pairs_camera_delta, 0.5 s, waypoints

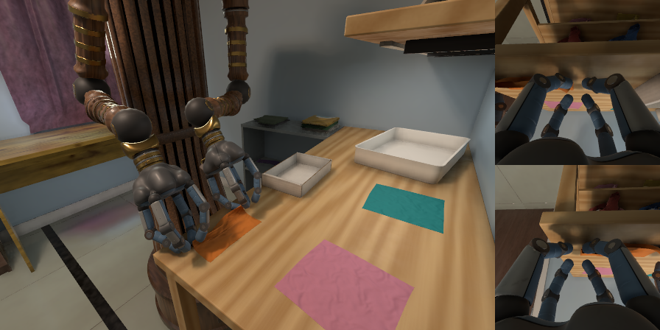R -132 166 503, 45 89 -3, 89 -45 -2, 33, tips 0 -26 178, 26 0 178, 0 27 178, -25 0 179. L -6 101 638, 46 89 -3, 4 1 100, 32, tips 0 25 179, 26 0 178, 0 -26 178, -26 0 180. Base. Camera 1178, -4 -92 -40

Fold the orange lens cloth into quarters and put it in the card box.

R: position x=-46 y=-22 z=+3 rotation rx=+0.0 ry=+0.0 rz=+0.0 grip=-1 thumb thumb_x=+0 thumb_y=+0 thumb_z=+0 index index_x=+0 index_y=+0 index_z=+1 middle middle_x=+0 middle_y=-1 middle_z=+1 ring ring_x=-1 ring_y=+0 ring_z=+0 | L: position x=-20 y=-35 z=+32 grip=-1 thumb thumb_x=+0 thumb_y=+1 thumb_z=+0 index index_x=+0 index_y=+0 index_z=+1 middle middle_x=+0 middle_y=+1 middle_z=+1 ring ring_x=+0 ring_y=+0 ring_z=-1 | base forward=+0 left=+0 turn_left=+0.0
